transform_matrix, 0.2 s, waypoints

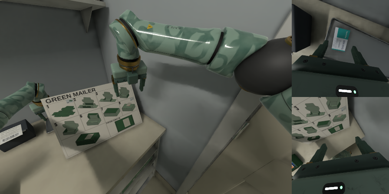R 517 113 1135, 28 14 -95, 49 -87 1, 91. L 562 648 894, 13 21 -97, 84 -54 0, 74. Base. Head 6 34. Camera 176 10 1339, 82 9 -56, 11 -99 0
right matrix: 0.824 0.495 0.276 0.517 0.474 -0.869 0.143 0.113 0.310 0.013 -0.951 1.135; gripper: 0.091
left matrix: 0.523 0.843 0.129 0.562 0.817 -0.539 0.207 0.648 0.244 -0.003 -0.970 0.894; gripper: 0.074
base: 0.000 0.000 0.000
head: 0.106 0.592

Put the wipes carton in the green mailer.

right matrix: 0.824 0.495 0.276 0.517 0.474 -0.869 0.142 0.113 0.310 0.013 -0.951 1.135
left matrix: 0.521 0.843 0.136 0.563 0.814 -0.539 0.216 0.648 0.255 -0.002 -0.967 0.883
